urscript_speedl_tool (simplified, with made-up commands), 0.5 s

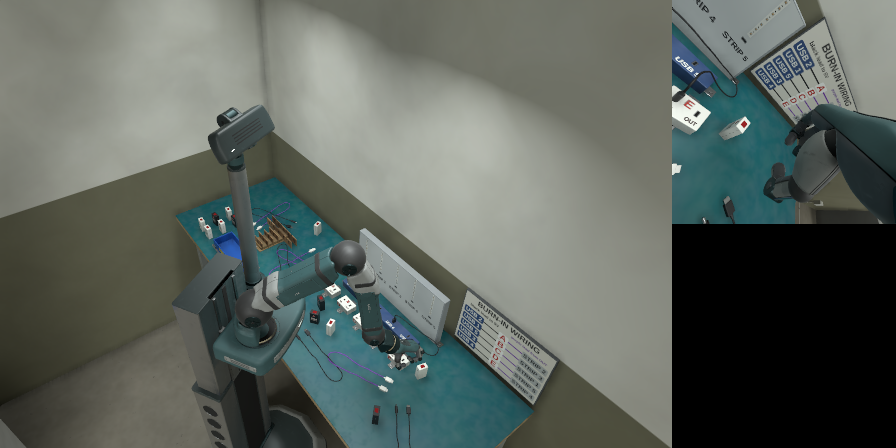R 278 1449 947, 21 95 -23, 92 -11 37, 18, tips 17 24 106, 17 71 108, 6 43 74. Base. Camera 1617, 1 65 76, 100 -1 0

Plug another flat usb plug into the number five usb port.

speedl(in_tool([-0.099, -0.046, 0.086, 0.24, 0.27, 0.57]), a=5)
rq_move(205)
set_thumb([0.000, 0.000, 0.000])
set_index([0.000, 0.000, 0.000])
set_middle([0.000, 0.000, 0.000])
set_base([0.000, 0.000, 0.000])
